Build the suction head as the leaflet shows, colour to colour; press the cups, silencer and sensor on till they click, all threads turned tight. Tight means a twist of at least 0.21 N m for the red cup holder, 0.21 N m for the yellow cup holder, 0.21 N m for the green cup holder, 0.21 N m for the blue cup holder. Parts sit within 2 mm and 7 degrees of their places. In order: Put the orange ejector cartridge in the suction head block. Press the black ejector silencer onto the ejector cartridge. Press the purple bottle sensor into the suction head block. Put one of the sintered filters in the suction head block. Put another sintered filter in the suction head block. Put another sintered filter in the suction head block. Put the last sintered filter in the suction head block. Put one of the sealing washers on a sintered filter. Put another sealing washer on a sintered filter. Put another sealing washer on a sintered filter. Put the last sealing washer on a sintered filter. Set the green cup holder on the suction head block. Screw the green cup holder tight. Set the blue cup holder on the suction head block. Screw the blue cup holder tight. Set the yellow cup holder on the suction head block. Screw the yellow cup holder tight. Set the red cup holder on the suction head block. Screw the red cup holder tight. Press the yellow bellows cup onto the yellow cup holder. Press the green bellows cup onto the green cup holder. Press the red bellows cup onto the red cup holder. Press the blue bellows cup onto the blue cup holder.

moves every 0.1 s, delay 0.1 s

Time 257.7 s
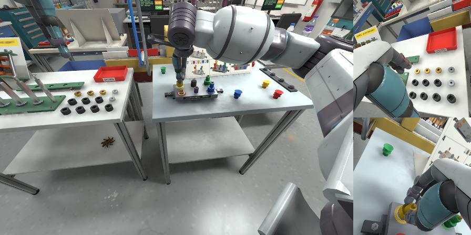C545 R505575391500600500516500599009t520542653i534573654m509571654e614539351 L418530353500600500561500421119t522514652i530370654m506370654e371511242

R500501500500493500500i500501500m500502500
R500501500500488500500t500500499i500501500m500502500
R500500500500477500500t500497500i500504500m500505500
R501500501500465500500t501495500i500506500m500508500
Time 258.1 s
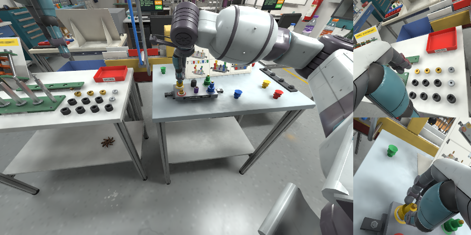C545 R505575391501600500504500600013t520541653i534574654m509573654e618539348 L418530353500600500561500421119t522514652i530370654m506370654e371511242

R502500501500455501500m500508500
R502500500499451501500t501498500i500502500m500503500
R501499501499452501500
R500499501499455502500
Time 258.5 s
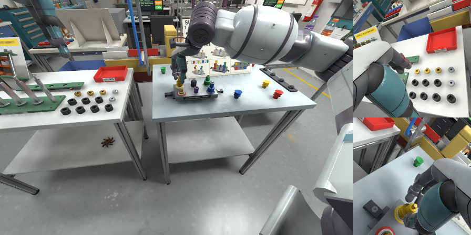C545 R505575391502600500446501584023t521537653i534580654m509580654e630539340 L418530353500600500561500421119t522514652i530370654m506370654e370511242

R500500502499457502500
R501500501499458502500
R501500501499457501500e496500504
R500500501499456501500
